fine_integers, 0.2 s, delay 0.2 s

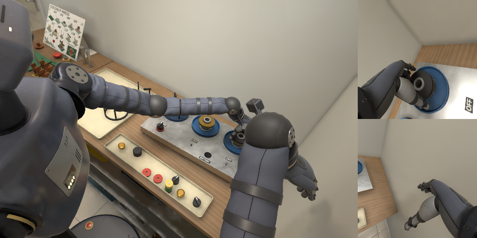R 608 -59 432, 0 0 -100, 100 0 0, 96, tips 15 -12 123, 21 106 124, 4 106 125, -13 107 122, -28 104 102. L 733 353 122, 0 0 -100, -98 -19 0, 69, tips 15 10 124, 15 -104 124, 6 -44 74, -10 -41 66, -21 -39 60. Base. Camera 323 -285 871, 10 70 -71, 99 -6 9
60768,-5876,43193,-22216,-22205,21,9600,1496,-1204,12306,2111,10564,12424,395,10632,12533,-1254,10668,12163,-2815,10436,10223,73306,35346,12196,24263,-19946,-16,6857,1535,985,12358,1479,-10390,12417,635,-4355,7421,-987,-4076,6594,-2107,-3893,5963,0,0,0

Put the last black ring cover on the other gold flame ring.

60750,-5861,43207,-22214,-22207,21,9600,1492,-1200,12307,2113,10562,12425,393,10631,12533,-1256,10666,12164,-2816,10434,10224,68786,38161,17972,25409,-18376,-27,6937,1550,1025,12354,1486,-10385,12420,637,-4356,7432,-989,-4074,6594,-2159,-3906,5907,-2,5,2
